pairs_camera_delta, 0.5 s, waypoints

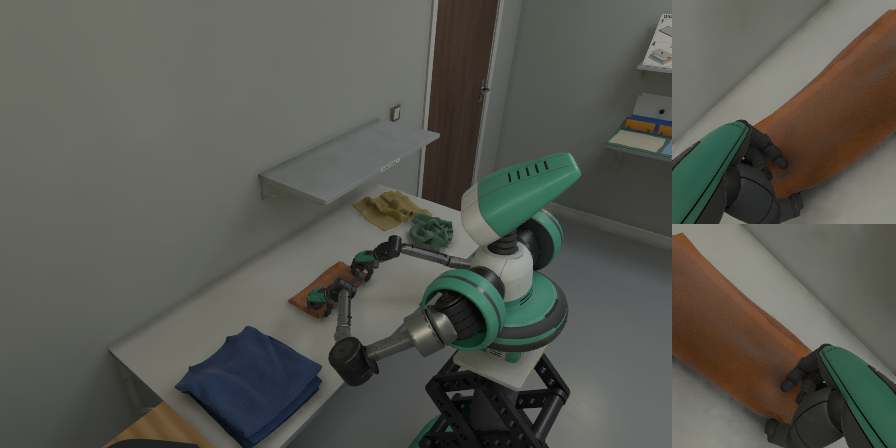R 96 203 1845, -8 80 59, -84 -38 39, 19, tips 15 24 124, 14 73 125, 6 43 74, -10 40 66, -21 39 60. L -51 306 1688, -7 80 60, 72 45 -53, 17, tips 15 -25 125, 15 -72 125, 6 -43 74, -10 -40 66, -21 -39 59. Base. Camera 1170, -2 -85 -53

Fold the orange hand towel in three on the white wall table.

R: position x=-4 y=+4 z=+5 rotation rx=-0.5 ry=+0.4 rz=-0.6 grip=-9 thumb thumb_x=+0 thumb_y=+6 thumb_z=+0 index index_x=+1 index_y=-7 index_z=+0 middle middle_x=+0 middle_y=+0 middle_z=+0 ring ring_x=+0 ring_y=+0 ring_z=+1 little little_x=+0 little_y=-1 little_z=+0 | L: position x=-3 y=+3 z=+5 rotation rx=-0.4 ry=+0.1 rz=-0.3 grip=-12 thumb thumb_x=+0 thumb_y=-8 thumb_z=+0 index index_x=+0 index_y=+7 index_z=+0 middle middle_x=+0 middle_y=+0 middle_z=+0 ring ring_x=+0 ring_y=+0 ring_z=+0 little little_x=+0 little_y=+0 little_z=+0 | base forward=+0 left=+0 turn_left=+0.0
